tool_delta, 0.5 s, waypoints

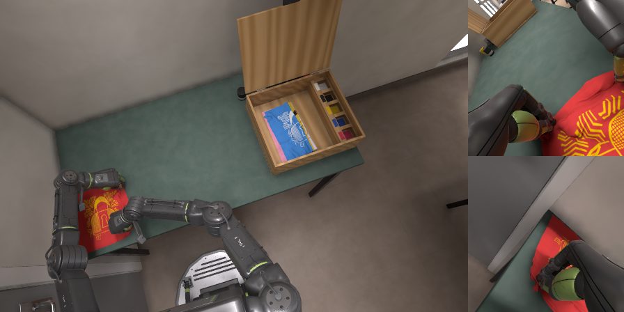R -458 1179 108, -3 100 1, -94 -2 -35, 0, tips 15 46 124, 22 51 126, 6 48 125, -13 47 122, -27 49 109. L -512 1180 272, 0 100 0, -95 0 -32, 0, tips 14 -46 124, 23 -50 126, 4 -45 124, -13 -48 121, -28 -49 109. Base. Camera 1194, -3 95 32, 100 3 0

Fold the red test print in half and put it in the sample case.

R501499503500500500500t505531482i497478489m499491495r500500500l499500500 L500499504500500500500t506465481i496522489m501506497r500500500l500500500 B500500500
